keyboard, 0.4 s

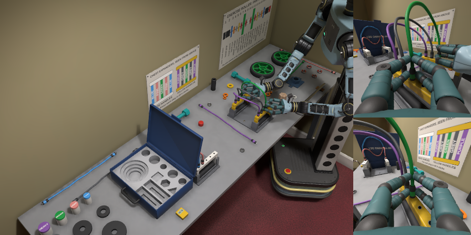R 386 1307 1605, -95 4 -31, -31 0 95, 1, tips 18 -8 132, 19 9 132, -19 13 131, -19 -11 130. L 505 1309 1494, -100 -5 1, 1 3 100, 0, tips 19 7 131, 19 -9 132, -19 -11 131, -19 13 131. Base. Camera 1447, 0 68 73, 100 0 0

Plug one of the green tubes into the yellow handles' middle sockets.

R> a1 f2 x1 L> d1 f2
